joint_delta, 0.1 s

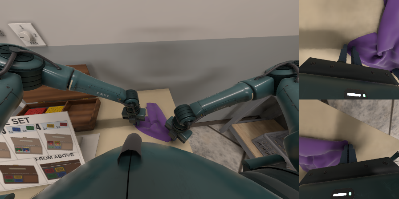R joints 88 44 -123 131 -115 65 -32, 286 -161 14, -1 1 -100, -82 -57 0, 2. L joints 97 9 -128 98 -87 52 -109, 396 25 13, 0 -1 -100, -25 -97 1, 13. Torso joints 360. Base. Head -8 48. Camera 107 -11 527, 66 -9 -74, -14 -99 0

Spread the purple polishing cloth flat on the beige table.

R500500500499501500499502 L498500497501496498502493 B500500500 E500500
